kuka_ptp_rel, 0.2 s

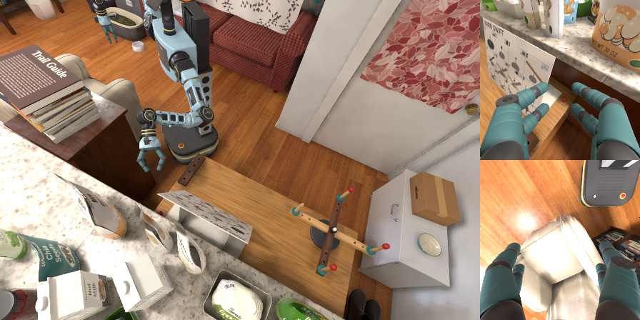R joints 35 119 -29 122 115 -85 -75, 322 -426 932, 0 0 -100, 0 100 0, 112, tips 19 -66 131, 19 66 131, -19 66 131, -19 -66 131. L joints -2 64 28 105 16 -94 147, 421 678 965, 27 78 -56, 95 -32 0, 33, tips 19 25 131, 19 -25 131, -19 -25 131, -19 25 131. Torso joints 567. Base. Camera 431 1228 1831, -36 -40 -84, -85 51 12

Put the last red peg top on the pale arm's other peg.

R: PTP_REL {A1 0.05, A2 0.04, A3 -0.04, A4 0.05, A5 0.02, A6 0.02, A7 0.00}
L: PTP_REL {A1 3.25, A2 0.56, A3 -8.23, A4 -6.25, A5 -0.78, A6 6.16, A7 3.48}
L: GRIP(33.7)
